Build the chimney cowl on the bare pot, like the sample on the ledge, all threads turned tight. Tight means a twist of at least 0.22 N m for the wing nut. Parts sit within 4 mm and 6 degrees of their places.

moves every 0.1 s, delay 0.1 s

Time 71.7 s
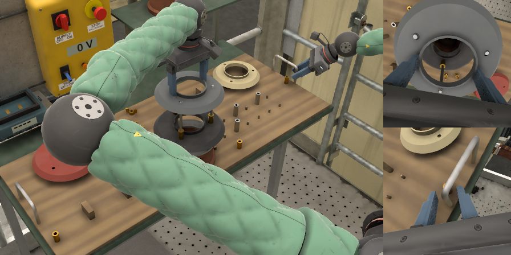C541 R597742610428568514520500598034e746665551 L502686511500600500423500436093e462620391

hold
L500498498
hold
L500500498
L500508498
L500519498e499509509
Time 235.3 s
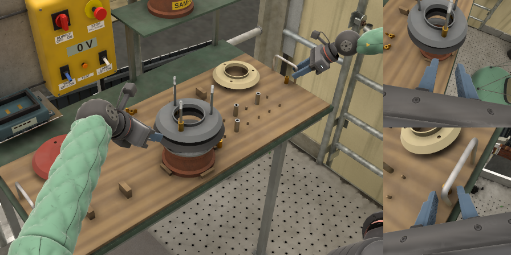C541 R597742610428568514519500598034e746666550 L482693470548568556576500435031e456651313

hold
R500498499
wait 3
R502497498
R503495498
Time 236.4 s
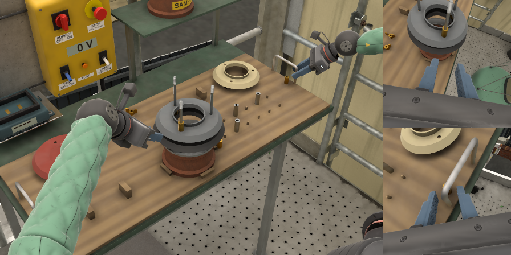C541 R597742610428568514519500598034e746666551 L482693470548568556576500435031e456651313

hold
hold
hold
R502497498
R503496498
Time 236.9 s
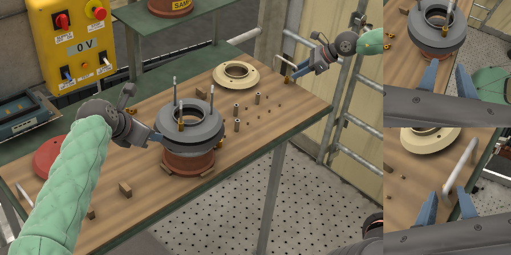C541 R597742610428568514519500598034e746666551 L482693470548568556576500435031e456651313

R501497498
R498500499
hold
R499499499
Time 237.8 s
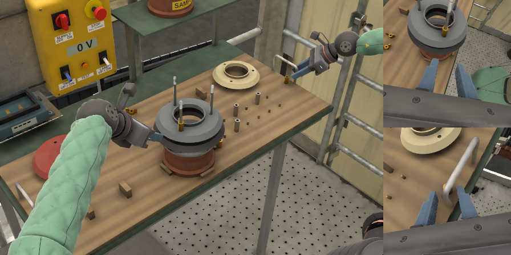C541 R597742610428568514519500598034e746666551 L482693470548568556576500435031e456651313

R498500499
hold
hold
hold
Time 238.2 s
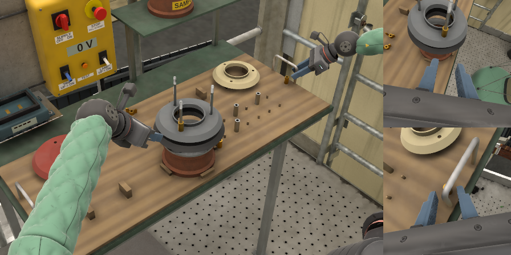C541 R597742610428568514519500598034e746666551 L482693470548568556576500435031e456651313

hold
hold
R502497499
R503496499
R501498500
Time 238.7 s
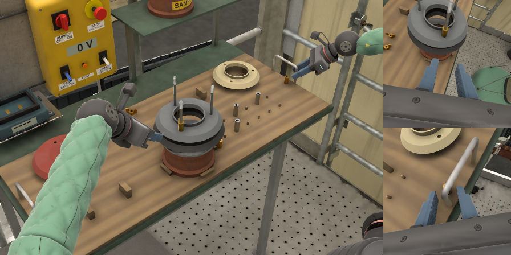C541 R597742610428568514519500598034e746666551 L482693471548568556576500435031e456651313

R498500500
hold
hold
hold
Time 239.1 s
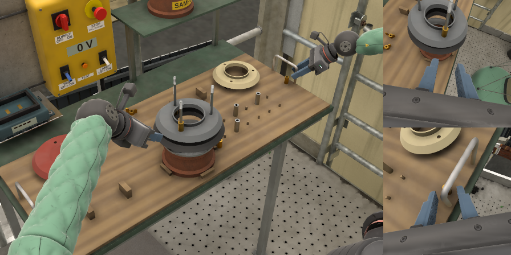C541 R597742610428568514519500598034e746666551 L482693471548568556576500435031e456651313

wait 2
R502497498
R503496498
R501498498
R498500499
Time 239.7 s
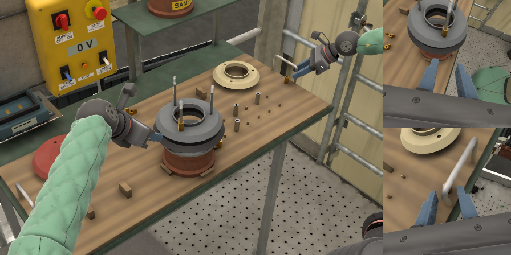C541 R598742610428568514519500598034e747666550 L482693471548568556576500435031e456651313

R497501499
hold
hold
hold
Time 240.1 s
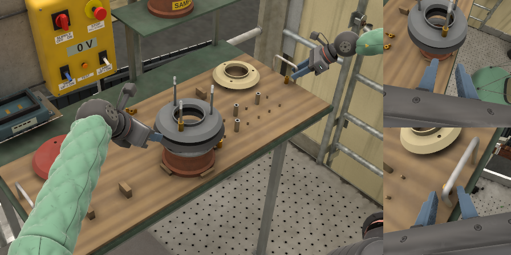C541 R597742610428568514519500598034e746666551 L482693471548568556576500435031e456651313

hold
R502496499
R504495499
R502497499
R498500500
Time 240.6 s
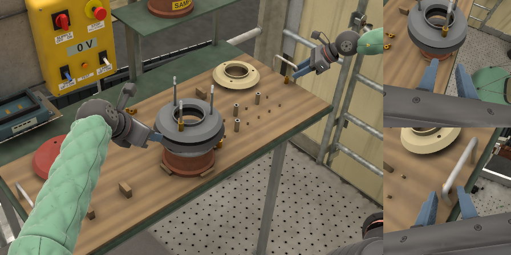C541 R598742610428568514519500598034e747666550 L482693471548568556576500435031e456651313

R497501500
hold
hold
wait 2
R502496498
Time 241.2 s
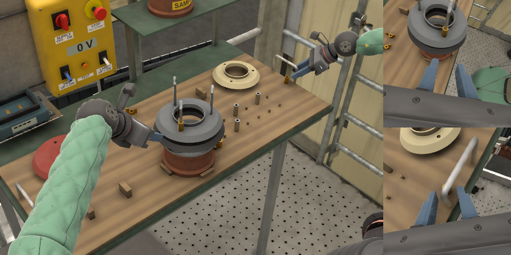C541 R597742610428568514519500598034e746666551 L482693471548568556576500435031e456651313

R503495497e496495502
R501498498e495496503
R498500499
R498501499
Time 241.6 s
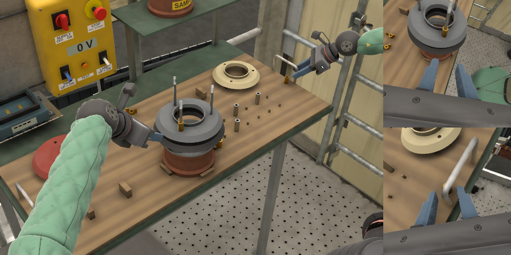C541 R597741610428568514519500598034e746665550 L482693470548568556576500435031e456651313

hold
hold
hold
hold
R502497499
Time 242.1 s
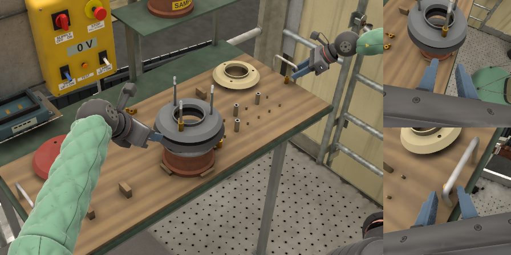C541 R597742610428568514519500598034e746665551 L482693470548568556576500435031e456651313

R503496500
R501498500
R498500500
hold
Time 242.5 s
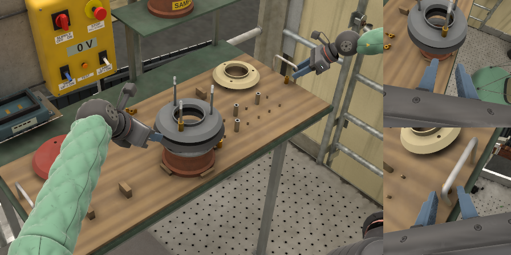C541 R597742610428568514519500598034e746666550 L482693470548568556576500435031e456651313

hold
hold
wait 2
R502497498
R503496498
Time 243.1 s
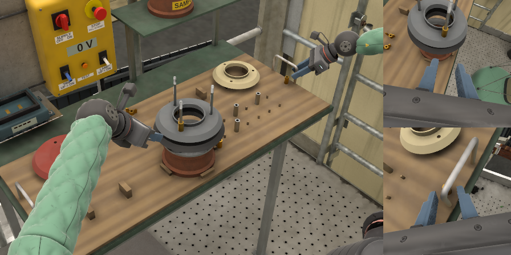C541 R597742610428568514519500598034e746665551 L482693470548568556576500435031e456651313

R501497499
R498500500
hold
hold
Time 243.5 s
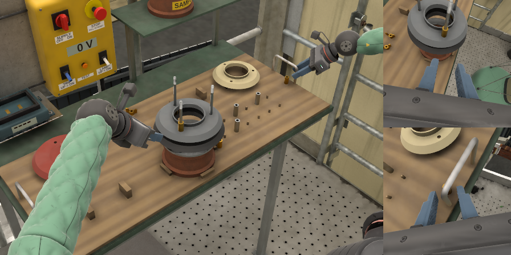C541 R597742610428568514519500598034e746666551 L482693470548568556576500435031e456651313

hold
hold
hold
R502497498
R503496497
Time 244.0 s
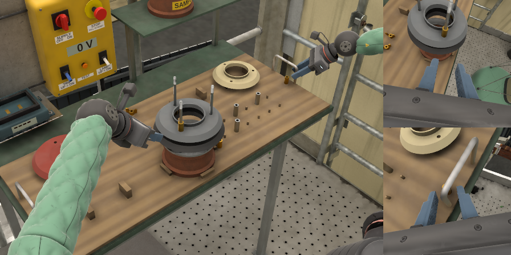C541 R597742610428568514519500598034e746666551 L482693470548568556576500435031e456651313

R501497498
R498500499
hold
hold
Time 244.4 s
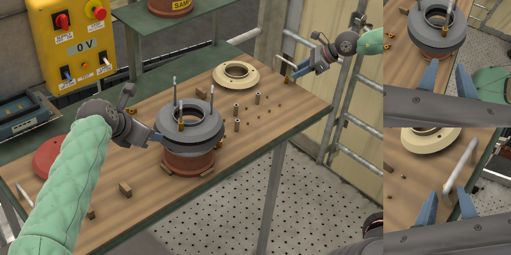C541 R597742610428568514519500598034e746666551 L482693470548568556576500435031e456651313

hold
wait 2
R502497499
R503496499
R501497500
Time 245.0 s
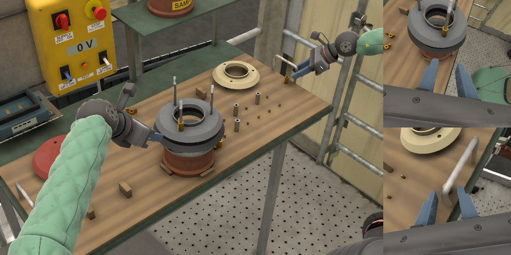C541 R597742610428568514519500598034e746666551 L482693470548568556576500435031e456651313

R498500500
R497501499
hold
hold
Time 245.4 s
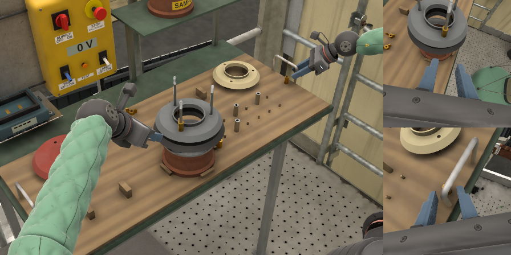C541 R597742610428568514519500598034e746666551 L482693471548568556576500435031e456651313

hold
hold
R502496499
R503495498
R501498498
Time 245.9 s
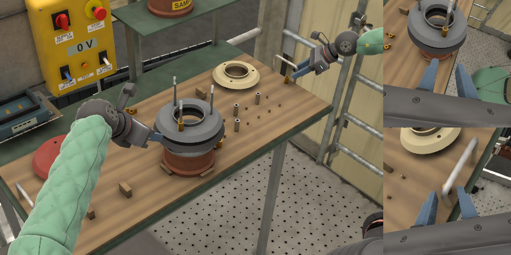C541 R597742610428568514519500598034e746666551 L482693471548568556576500435031e456651313

R499501499
hold
R499499499
hold
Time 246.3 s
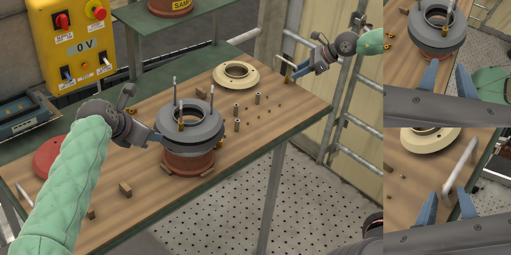C541 R597742610428568514519500598034e746666551 L482693471548568556576500435031e456651313

hold
R502496498
R503495498
R501497499
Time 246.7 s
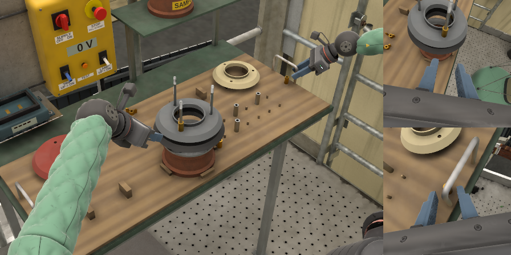C541 R597742610428568514519500598034e746666551 L482693471548568556576500435031e456651313

R498500499
R498501499
hold
hold
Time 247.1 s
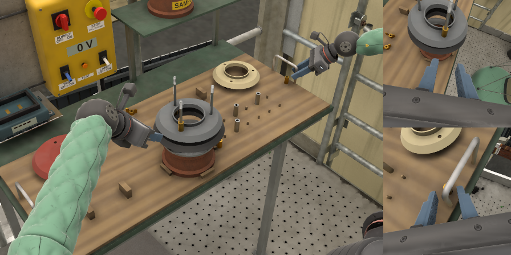C541 R597742610428568514519500598034e746666551 L482693471548568556576500435031e456651313

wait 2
R502497499
R503496499
R501497499
R498500499
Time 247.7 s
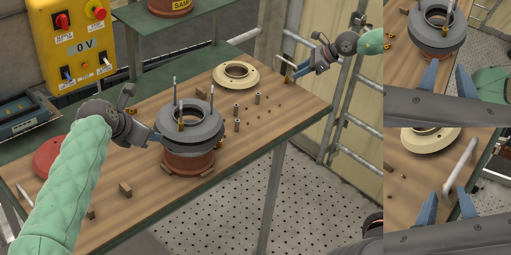C541 R598742610428568514519500598034e746666550 L482693471548568556576500435031e456651313

hold
hold
hold
hold
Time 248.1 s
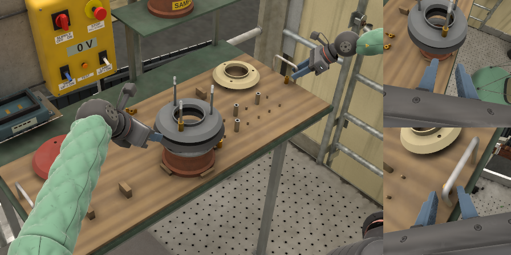C541 R597742610428568514519500598034e746666551 L482693471548568556576500435031e456651313

R500498499
hold
R502497499
R503496499
R501497500
R498500500
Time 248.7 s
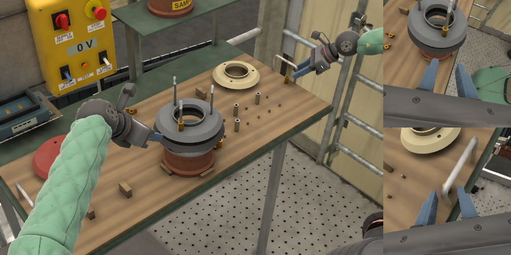C541 R598742610428568514519500598034e746666550 L482693471548568556576500435031e456651313

hold
hold
hold
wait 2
R502497498
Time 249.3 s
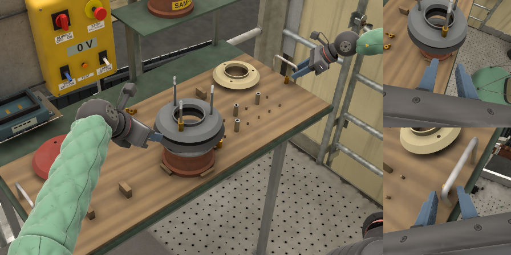C541 R597742610428568514519500598034e746666551 L482693470548568556576500435031e456651313

R503496498
R501497498
R498500499
hold
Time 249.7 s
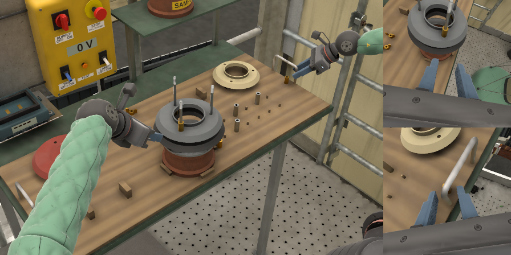C541 R598742610428568514519500598034e746666550 L482693470548568556576500435031e456651313

R499499499
hold
hold
R502497498
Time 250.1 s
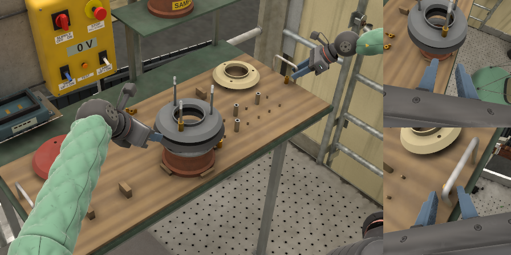C541 R597742610428568514519500598034e746666551 L482693471548568556576500435031e456651313

R503496498
R501498499
R498500499
hold
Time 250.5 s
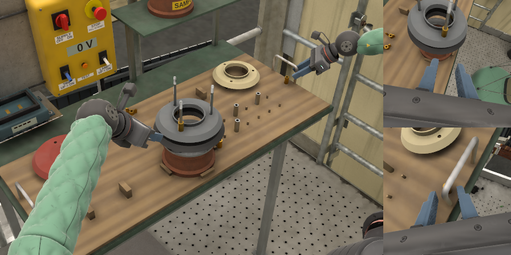C541 R597742610428568514519500598034e746666550 L482693470548568556576500435031e456651313

R499499499
hold
hold
R502497499
R503496499
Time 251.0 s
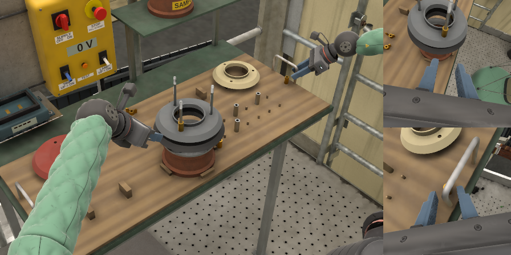C541 R597742610428568514519500598034e746666551 L482693471548568556576500435031e456651313

R501497499
R498500499
hold
hold
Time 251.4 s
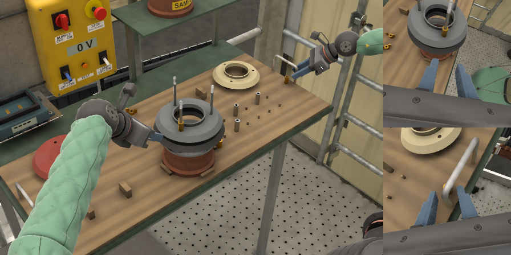C541 R597742610428568514519500598034e746666551 L482693470548568556576500435031e456651313

hold
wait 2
R502497499
R503496499
R501497499
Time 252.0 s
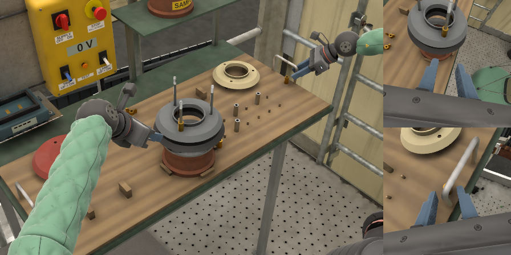C541 R597742610428568514519500598034e746666551 L482693470548568556576500435031e456651313

R498500499e492497505
Re492497505
hold
hold
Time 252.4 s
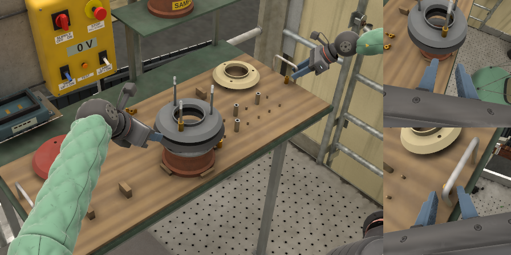C541 R597742610428568514519500598034e746666551 L482693471548568556576500435031e456651313

hold
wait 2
R502497499
R503495498
R501497498
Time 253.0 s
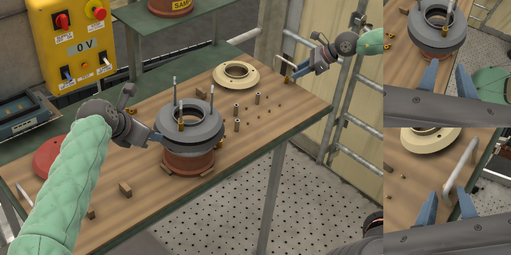C541 R597742610428568514519500598034e746666551 L482693470548568556576500435031e456651313

R498500499
hold
hold
R500498499
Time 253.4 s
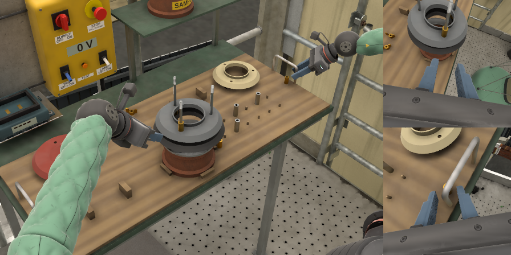C541 R597742610428568514519500598034e746666551 L482693470548568556576500435031e456651313

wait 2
R502497498
R503496498
R501497499
R498500500
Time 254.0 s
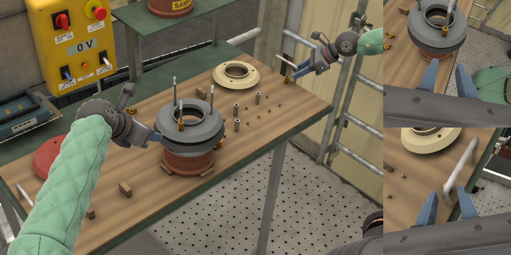C541 R597742610428568514519500598034e746666550 L482693471548568556576500435031e456651313

hold
R499499499
hold
hold
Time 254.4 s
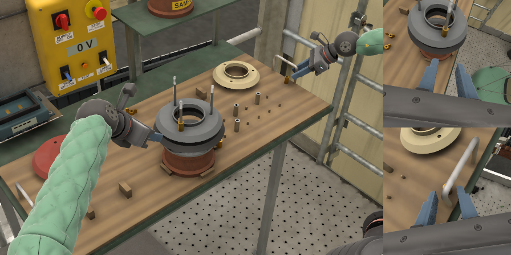C541 R597742610428568514519500598034e746666551 L482693471548568556576500435031e456651313

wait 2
R502497499
R503496499
R501498500
R498500500
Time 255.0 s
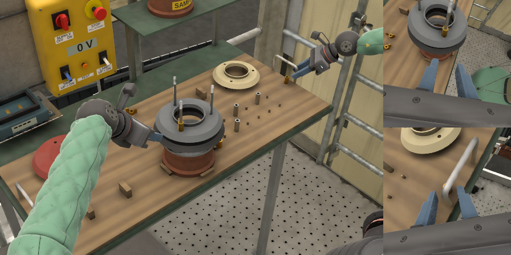C541 R597742610428568514519500598034e746666550 L482693471548568556576500435031e456651313

hold
R499499499
hold
hold
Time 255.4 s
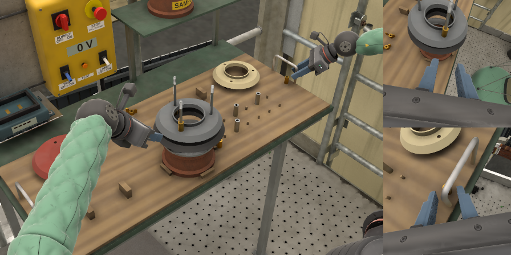C541 R597742610428568514519500598034e746666551 L482693471548568556576500435031e456651313

R503496498
R504495498
R501497498
R498500499
R498501499
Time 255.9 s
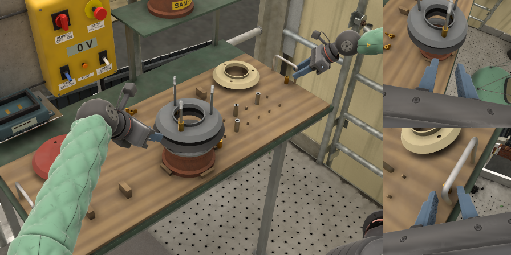C541 R598741610428568514519500598034e746666550 L482693470548568556576500435031e456651313

R499500499
hold
hold
R502496499
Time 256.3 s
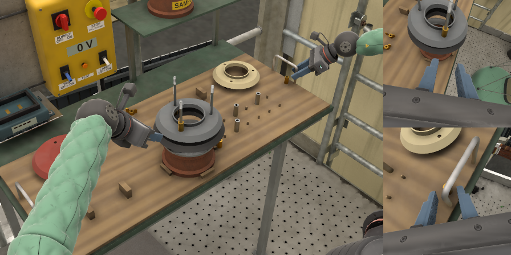C541 R597742610428568514519500598034e746666551 L482693471548568556576500435031e456651313

R503495500
R501497500
R499500500
R498501500
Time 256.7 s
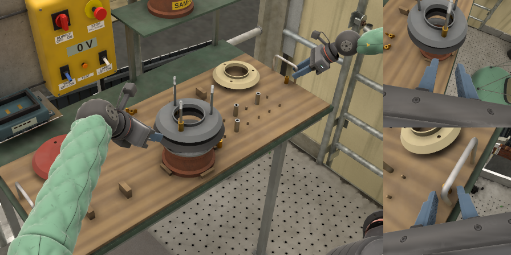C541 R597742610428568514519500598034e746666550 L482693470548568556576500435031e456651313

hold
hold
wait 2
R502496498
R503495498
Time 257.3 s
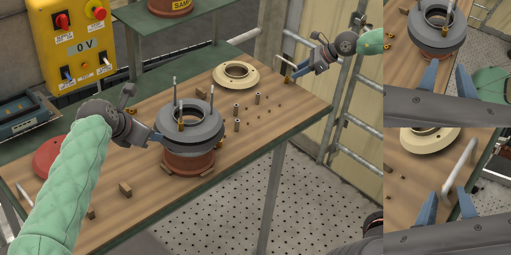C541 R597742611428568514519500598034e746666551 L482693470548568556576500435031e456651313

R501497498
R498500499
R498501499
hold
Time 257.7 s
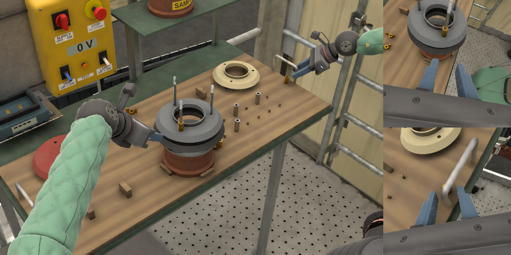C541 R597742610428568514519500598034e746666551 L482693470548568556576500435031e456651313

hold
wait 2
R502496498
hold
hold
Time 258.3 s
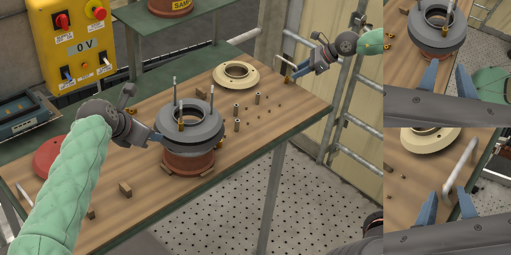C541 R597742610428568514519500598034e746666550 L482693471548568556576500435031e456651313

R498500499
hold
hold
hold
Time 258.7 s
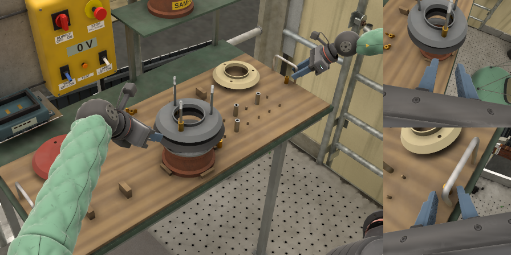C541 R597742610428568514519500598034e746666551 L482693470548568556576500435031e456651313

hold
hold
R502497499
R503496499
R501498499
